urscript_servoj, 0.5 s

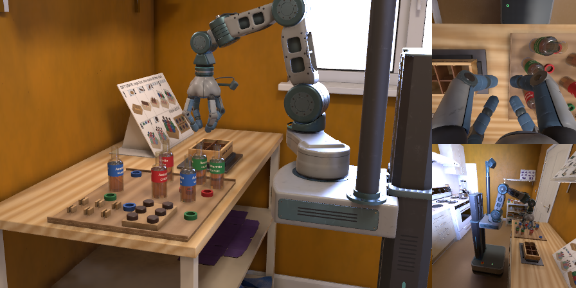R joints 65 -59 5 113 0 62 -53, 458 -187 976, 0 0 -100, 69 72 0, 38, tips 0 -28 157, 28 0 157, 0 28 157, -28 0 157. Torso joints 570. Base. Camera -69 1365 1331, 29 -93 -25, -95 -30 1
servoj([1.1357, -1.0256, 0.0879, 1.9673, 0.0015, 1.0846, -0.9222])
rq_move(195)
set_thumb([0.000, -0.028, 0.157])
set_index([0.028, 0.000, 0.157])
set_middle([0.000, 0.028, 0.157])
set_ring([-0.028, 0.000, 0.157])
set_torso([0.570])
set_base([0.000, 0.000, 0.0000])

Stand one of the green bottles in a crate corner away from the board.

servoj([1.0221, -1.1382, -0.0429, 2.0772, -0.0149, 1.1101, -0.6823])
rq_move(194)
set_thumb([0.000, -0.029, 0.157])
set_index([0.029, 0.000, 0.158])
set_base([0.000, 0.000, 0.0003])
